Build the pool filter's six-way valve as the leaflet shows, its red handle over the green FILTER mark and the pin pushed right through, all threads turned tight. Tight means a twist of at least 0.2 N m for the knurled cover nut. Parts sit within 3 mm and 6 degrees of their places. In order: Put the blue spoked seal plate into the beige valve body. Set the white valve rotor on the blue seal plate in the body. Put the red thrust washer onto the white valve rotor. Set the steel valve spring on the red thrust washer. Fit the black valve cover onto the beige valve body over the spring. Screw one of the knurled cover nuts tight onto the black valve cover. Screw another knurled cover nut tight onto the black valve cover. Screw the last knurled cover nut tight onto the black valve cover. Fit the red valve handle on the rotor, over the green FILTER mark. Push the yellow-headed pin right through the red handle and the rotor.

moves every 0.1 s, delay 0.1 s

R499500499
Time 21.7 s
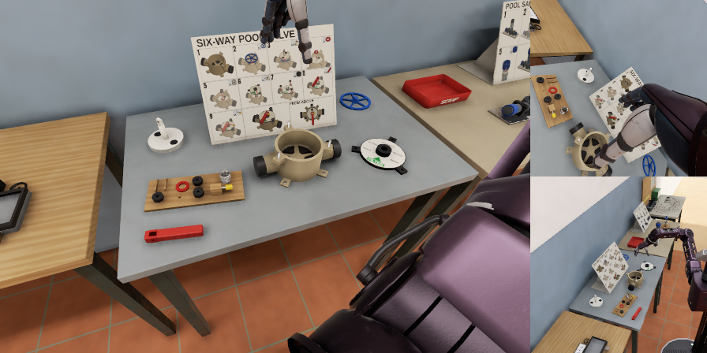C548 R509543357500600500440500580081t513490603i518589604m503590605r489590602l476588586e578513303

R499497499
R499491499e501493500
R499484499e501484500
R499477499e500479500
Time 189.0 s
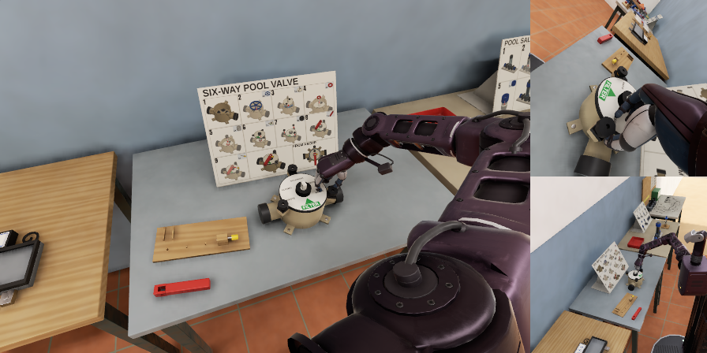C549 R542635359500600501401500487021t507514604i512558605m506536562r492533556l482533550e585559311

R501499478t508506500
R514499489t510511500
R527499503t507511499
R520500513t501503500
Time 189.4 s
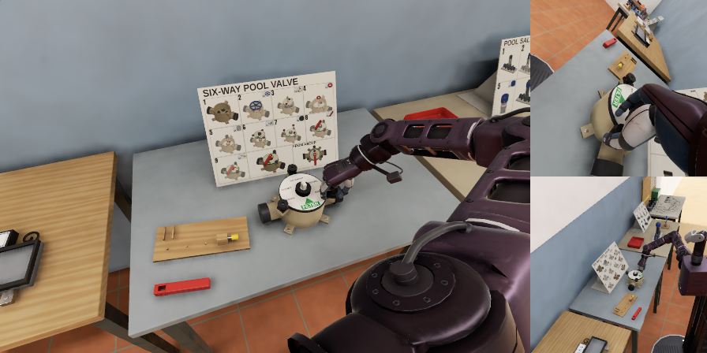C548 R546635354500600500401500487018t514518604i513560605m506536562r492533556l482533550e588555308

R505501518t498499500
R499500522
R498501522i498492499
R485501511i499488499
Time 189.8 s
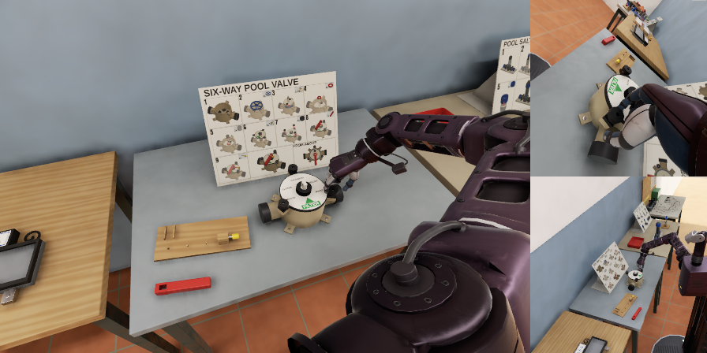C548 R550635360500600500401500487022t514519604i514570606m506536562r492533556l482533550e586558311

R471500496i499490499
R478498485i500498500
R493498480i500501500
R499499478i500503501
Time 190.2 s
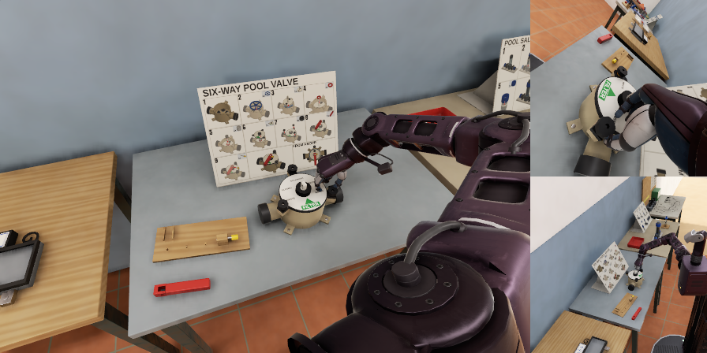C549 R542636360500600500401500487019t510515604i512558605m506536562r492533556l482533550e585559311

R501499478t509505500
R516499486t515508501
R529499497t518512501
R520499511t506506500
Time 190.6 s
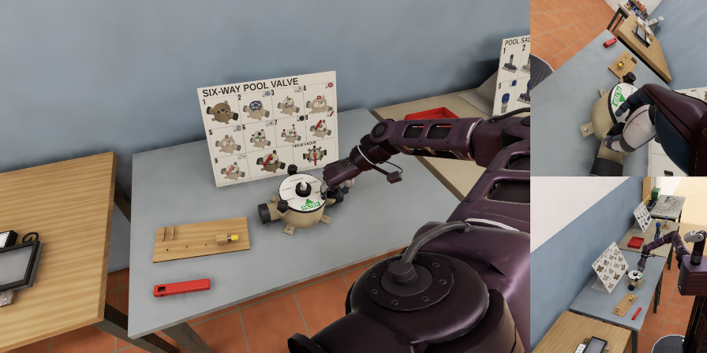C549 R545636353500600500401500487022t509514604i512561606m506536562r492533556l482533550e588555307

R504501518t499501500
R498501522t497498500
R499500525t497498500i497497499
R492501519i495494498
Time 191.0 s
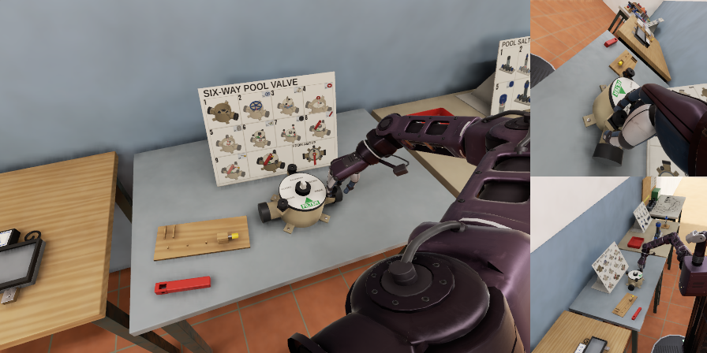C548 R550635359500600499401500485019t514519604i518566606m506536562r492533556l482533550e586558312

R485501508i493487498
R489501491i498489498
R496498485i500498500
R498498489i500501501
